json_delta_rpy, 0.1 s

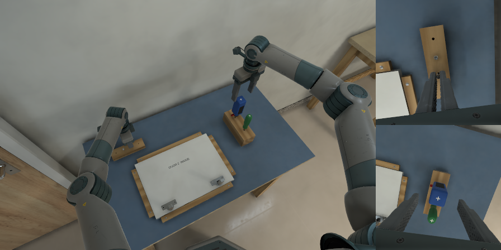R 739 -309 264, 0 0 -100, 24 -97 0, 85. L 762 246 53, 0 0 -100, 99 14 0, 8. Base. Camera 187 144 1086, 49 -17 -85, -32 -95 1

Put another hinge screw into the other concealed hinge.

{"left": {"position": {"x": -18.2, "y": -9.3, "z": 3.9}, "grip": 0.00}}
